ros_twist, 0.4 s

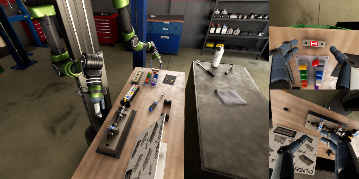R 447 -220 1110, 0 0 -100, -82 57 0, 35, tips 0 -27 146, 12 25 147, -12 25 147. L 61 665 854, 0 0 -100, 88 47 0, 87, tips 0 53 145, 12 -52 147, -12 -51 146. Base. Camera 907 -402 1599, -59 52 -62, 68 73 -2

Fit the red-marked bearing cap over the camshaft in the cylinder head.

right_twist: {linear: {x: 0.000, y: 0.000, z: 0.000}, angular: {x: 0.00, y: 0.00, z: 0.00}}
right_gripper: {position: 0.035}
right_thumb: {thumb_x: 0.000, thumb_y: 0.000, thumb_z: 0.000}
right_index: {index_x: 0.000, index_y: 0.000, index_z: 0.000}
right_middle: {middle_x: 0.000, middle_y: 0.000, middle_z: 0.000}
left_twist: {linear: {x: 0.000, y: -0.002, z: -0.066}, angular: {x: 0.00, y: 0.00, z: 0.00}}
left_gripper: {position: 0.088}
left_thumb: {thumb_x: 0.000, thumb_y: 0.000, thumb_z: 0.000}
left_index: {index_x: 0.000, index_y: 0.000, index_z: 0.000}
left_middle: {middle_x: 0.000, middle_y: 0.000, middle_z: 0.000}
cmd_vel: {linear: {x: 0.000, y: 0.000}, angular: {z: 0.000}}
